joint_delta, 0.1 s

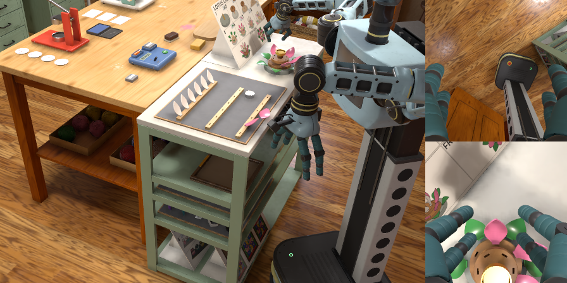R joints 83 143 -99 100 -111 59 -34, 59 -752 980, -2 -47 -88, -100 1 2, 49, tips 19 -33 131, 19 32 131, -19 33 131, -19 -33 131. L joints -15 127 26 99 -53 91 -53, 430 348 1190, 0 0 -100, 24 -97 0, 112, tips 19 66 131, 19 -66 131, -19 -66 131, -19 66 131. Torso joints 738. Base. Camera 876 1212 1918, -22 -78 -59, -97 25 3

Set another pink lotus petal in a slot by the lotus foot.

R497503508501505505496501t500500500i500500500m500501500r500499500 B500500500
